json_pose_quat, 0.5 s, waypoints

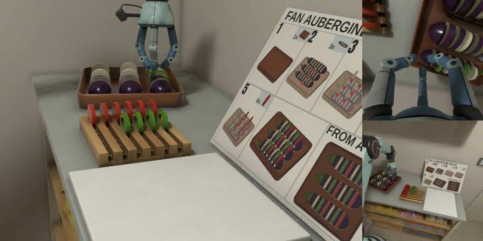R 592 97 104, -5 -9 -99, 42 90 -10, 26, tips 0 -21 146, 18 11 147, -18 11 147. Base. Camera 246 -970 346, 34 88 -33, 93 -36 2
{"arm": {"position": [0.592, 0.097, 0.104], "rotation": [0.012, -0.217, -0.975, 0.051], "gripper": 0.026, "thumb": [0.000, -0.021, 0.146], "index": [0.018, 0.011, 0.147], "middle": [-0.018, 0.011, 0.147]}, "base": [0.000, 0.000, 0.000]}

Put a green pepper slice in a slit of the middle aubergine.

{"arm": {"position": [0.522, -0.022, 0.105], "rotation": [0.011, -0.494, -0.869, 0.022], "index": [0.018, 0.010, 0.146]}}
